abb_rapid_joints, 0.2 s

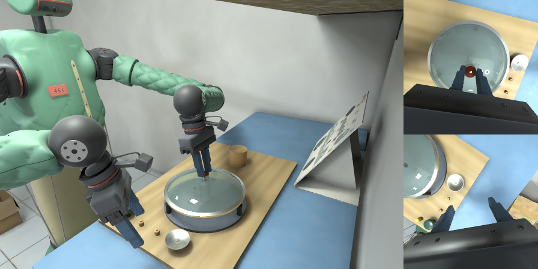R joints 69 56 -66 108 -101 80 5, 800 -286 964, 24 23 -94, 69 -73 0, 78. L joints 71 25 -70 101 -117 100 64, 798 -18 949, 21 -1 -98, -8 -100 0, 25. Torso joints 642. Base. Camera 1123 -537 1325, -49 78 -39, 85 53 -3
T_ROB_R: MoveAbsJ [69.2,56.4,-65.7,107.7,-100.9,79.8,4.5], vmax, fine, tool0;
T_ROB_R: g_MoveTo 78.1;
T_ROB_L: MoveAbsJ [71.4,24.6,-69.7,100.9,-116.7,99.6,64.3], vmax, fine, tool0;
T_ROB_L: g_MoveTo 24.7;
Set_torso [641.7];
Set_base [0.0,0.0,0.0];

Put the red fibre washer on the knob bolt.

T_ROB_L: MoveAbsJ [71.4,24.6,-69.7,100.9,-116.7,99.6,64.2], vmax, fine, tool0;
T_ROB_L: g_MoveTo 0.1;
Set_base [0.0,0.1,0.0];
